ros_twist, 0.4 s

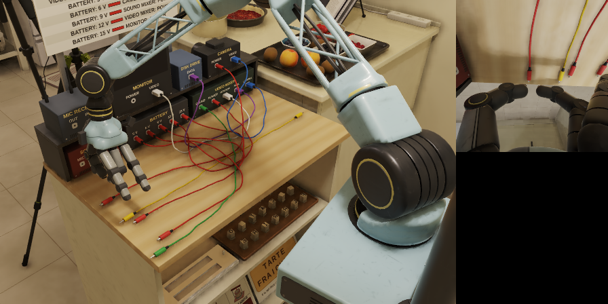R 750 128 78, -8 16 -98, -99 10 9, 14, tips 0 -19 158, 30 125 157, 0 18 160, -30 125 157. Camera -56 687 832, 48 -66 -59, -81 -59 0

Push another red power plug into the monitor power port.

twist: {linear: {x: 0.001, y: -0.013, z: -0.132}, angular: {x: 0.00, y: 0.00, z: -0.03}}
gripper: {position: 0.014}
thumb: {thumb_x: 0.000, thumb_y: 0.000, thumb_z: 0.000}
index: {index_x: 0.000, index_y: 0.000, index_z: 0.000}
middle: {middle_x: 0.000, middle_y: 0.000, middle_z: 0.000}
ring: {ring_x: 0.000, ring_y: 0.000, ring_z: 0.000}
